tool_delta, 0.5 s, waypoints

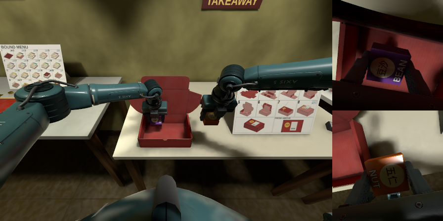R 185 367 363, 0 98 22, 100 0 0, 57. L -50 457 436, 1 99 17, 100 -1 0, 57. Base. Head 0 42. Camera 537, 0 67 74, 100 0 0

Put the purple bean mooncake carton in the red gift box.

R500500499500500500498 L495499558500500500498 B500500500
